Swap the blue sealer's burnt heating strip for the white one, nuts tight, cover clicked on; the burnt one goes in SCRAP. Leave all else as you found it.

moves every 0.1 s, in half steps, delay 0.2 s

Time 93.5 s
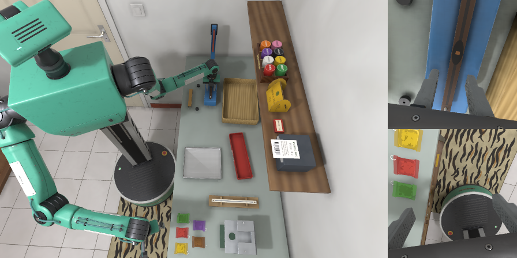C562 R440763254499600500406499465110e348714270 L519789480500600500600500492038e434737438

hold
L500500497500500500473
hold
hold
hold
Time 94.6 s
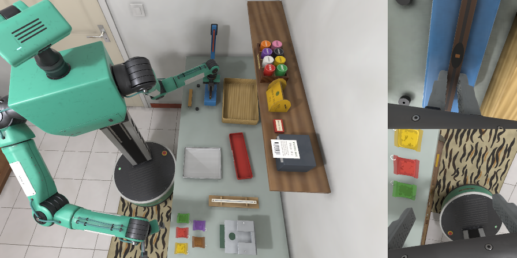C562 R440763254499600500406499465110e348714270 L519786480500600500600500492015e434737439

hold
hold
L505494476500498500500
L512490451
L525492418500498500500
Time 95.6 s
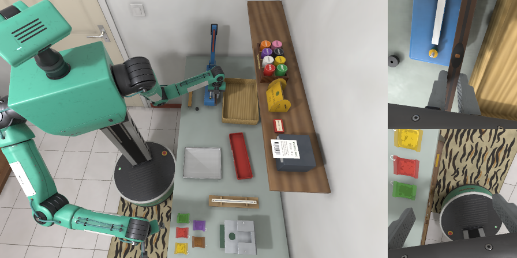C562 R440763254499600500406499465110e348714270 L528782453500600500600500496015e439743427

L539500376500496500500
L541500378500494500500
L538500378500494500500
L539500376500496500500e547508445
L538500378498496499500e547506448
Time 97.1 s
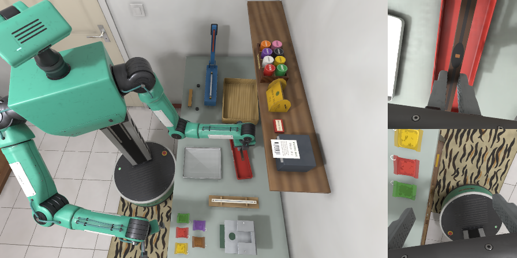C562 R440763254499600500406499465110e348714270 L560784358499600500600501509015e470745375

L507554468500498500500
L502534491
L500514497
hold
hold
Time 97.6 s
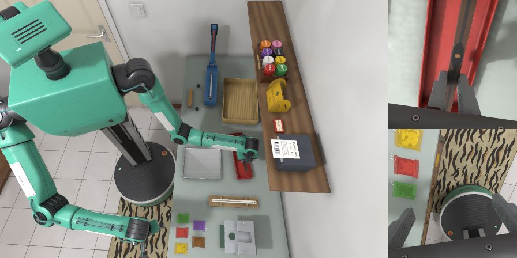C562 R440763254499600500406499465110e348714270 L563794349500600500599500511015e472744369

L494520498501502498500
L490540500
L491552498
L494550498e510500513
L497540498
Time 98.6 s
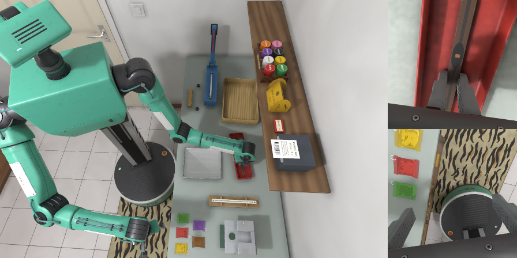C562 R440763254499600500406499465110e348714270 L562807349500600500600500510015e471745371

L500500497500500500519
hold
L498502499
hold
L498488499
L500464497
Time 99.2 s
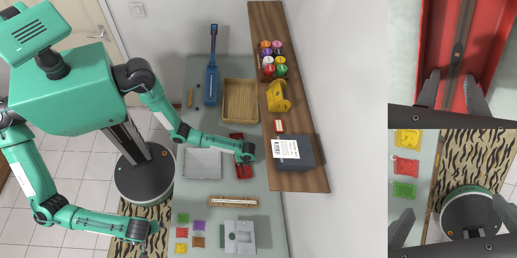C562 R440763254499600500406499465110e348714270 L562807349500600500600500510034e471745371

L491448486500506500500
L477446467500512500500
L462458444500536500500
L449476421500574500500
L438492403501598498500
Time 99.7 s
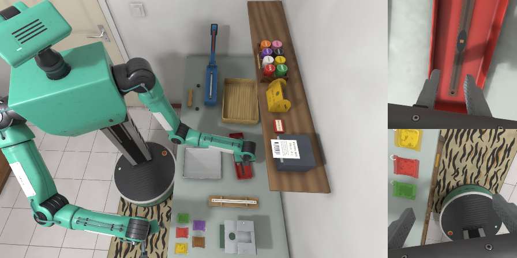C562 R440763254499600500406499465110e348714270 L558795343500600500600500498034e468745370

L430500394501602498500
L428502390500600500500e507500510
L428502387500600500500
L428502387500598500500
L427502389500598500500
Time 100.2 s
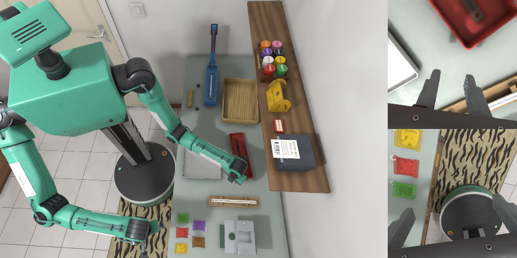C562 R440763254499600500406499465110e348714270 L541794316501600500560500420034e466746371

L437502401499586502500
L451502425499566502500
L471502453500540500500
L487502477500518500500
hold
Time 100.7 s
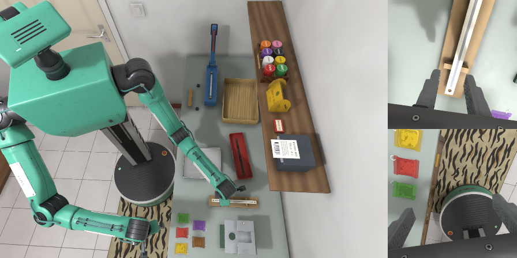C562 R440763254499600500406499465110e348714270 L527794294500600500496500400034e470744367

hold
hold
hold
L500504497
hold
hold
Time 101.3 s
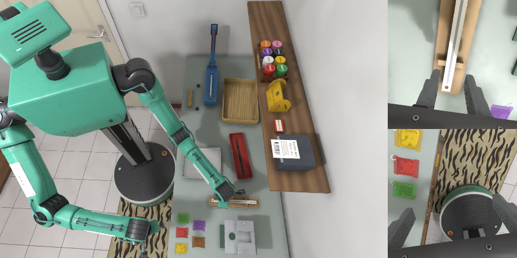C562 R440763254499600500406499465110e348714270 L526794294500600500494500400034e470744366

L498504499
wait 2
L514514498
L527526501500498500500
L530532500
L520534500
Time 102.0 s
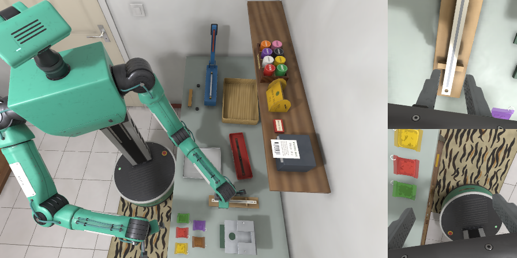C562 R440763254499600500406499465110e348714270 L529797294500600500495500400034e471744366

L510534497
L501530498
L500520497
hold
hold
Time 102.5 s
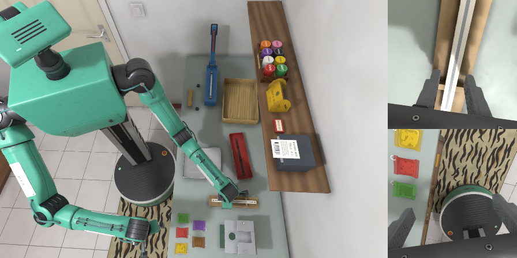C562 R440763254499600500406499465110e348714270 L532804294500600500495500400034e473743365

L498502499500500500477
hold
hold
hold
L498500499
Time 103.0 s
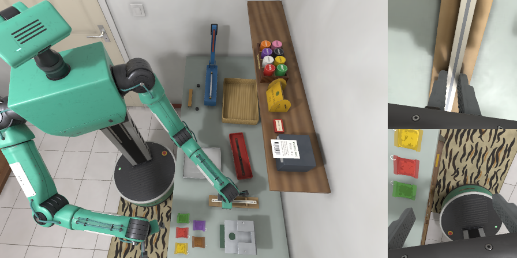C562 R440763254499600500406499465110e348714270 L532804294500600499495499400015e473743365

L498492499
L498482499
L500472497
L500470497
L500482497
hold
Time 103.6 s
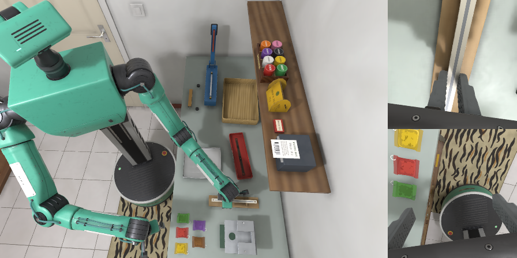C562 R440763254499600500406499465110e348714270 L532799294500600499495499400015e473743365

hold
L499476502
L499450512
L498436536501494498500
L496438565502486501500
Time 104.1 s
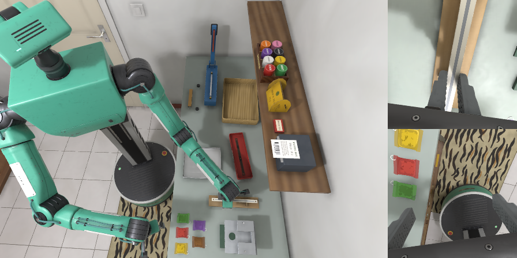C562 R440763254499600500406499465110e348714270 L532794295500600499495499400015e473743366

L494454596502474501500
L494476616502468501500
L493494628502466501500
L493502631502466501500
L493506631502466501500e459508587
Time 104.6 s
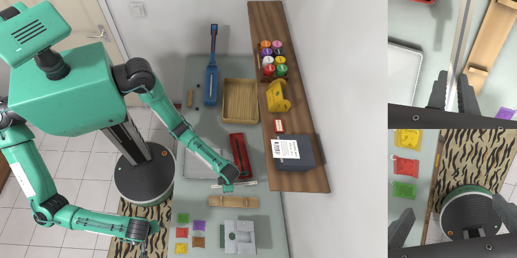C562 R440763254499600500406499465110e348714270 L531782318500600499515499401015e466748383

L493504628501468498500e458504584
L495504629501468498500
L493504631502466501500
L495502629502466501500
L493504628502468501500
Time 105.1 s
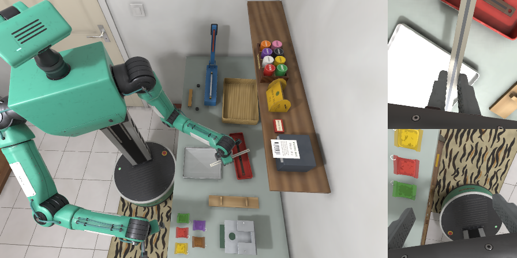C562 R440763254499600500406499465110e348714270 L530782353500600499543499410015e453749403

L495504629503468500500
L493502628503468500500
L495502629500468500500
L495502629500468500500e474484551
L495502629503468500500
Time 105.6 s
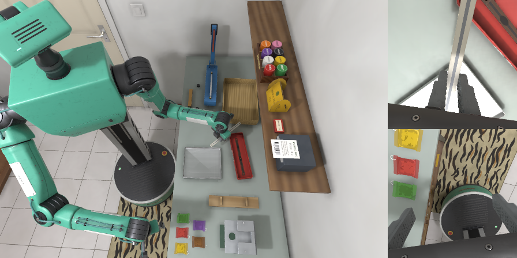C562 R440763254499600500406499465110e348714270 L528782387500600500568500427015e440747416

L493502628503468500500
L493504628500468500500
L496502628500468500500
L496502628502468501500
L495502629503468500500
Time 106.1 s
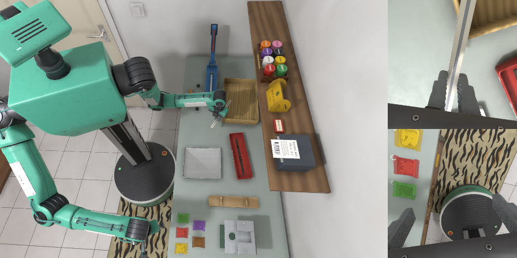C562 R440763254499600500406499465110e348714270 L527782422500600499587500450015e434743426

L493502628503468500500
L493500628503468500500
L495500625500468500500
L495502619500470500500
L495510592503478500500
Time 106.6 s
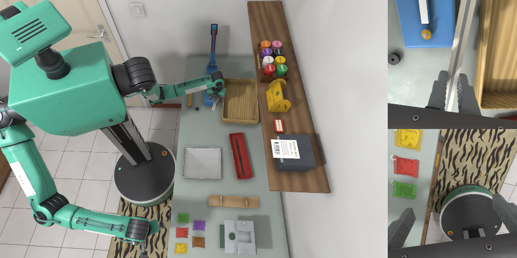C562 R440763254499600500406499465110e348714270 L526782457500600500597500477015e435739434

L495518559503486500500
L497514528503492500500
L498506506
hold
hold
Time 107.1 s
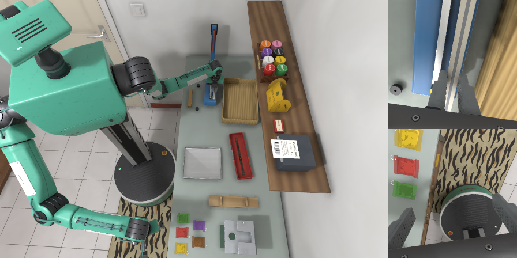C562 R440763254499600500406499465110e348714270 L525784475500600500600500493015e437737438

hold
hold
hold
L501498496
hold
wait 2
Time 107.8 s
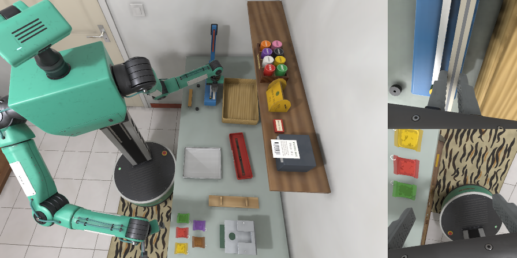C562 R440763254499600500406499465110e348714270 L525784475500600500600500493015e438737438

L488502509
L478502519
L473502522
L474504521500500500500
L481506515
L490508507
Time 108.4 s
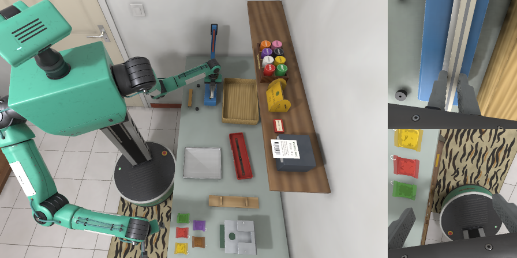C562 R440763254499600500406499465110e348714270 L520785480500600500600500493015e434736439

L497510500
L500510497
L500512497
L498514496
L498518496
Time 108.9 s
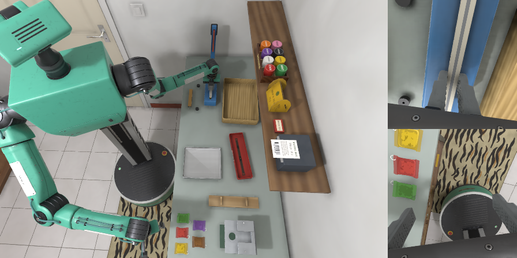C562 R440763254499600500406499465110e348714270 L519787481500600500600500493015e434736439

L497518498
L498510499
hold
hold
hold
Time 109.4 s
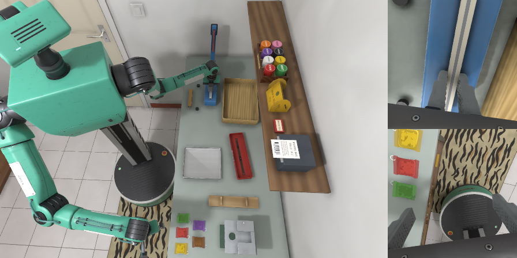C562 R440763254500600500406499465110e348714270 L519790481500600500600500493015e434736439

L497506498
hold
hold
L497506498500498500500
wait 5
L500506497500502500500
hold
hold
L500506497502502501500
hold
L500504497500502500500
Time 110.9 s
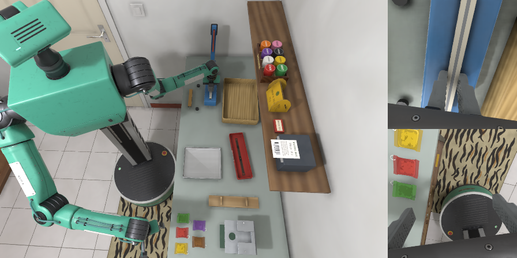C562 R440763254499600500406499465110e349714270 L519790481500600500600500492015e434737439

hold
hold
hold
L500504497500502500500
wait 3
L500506497
L500508497500500500500
hold
hold
L500506497
L500504497500500500525
hold
hold
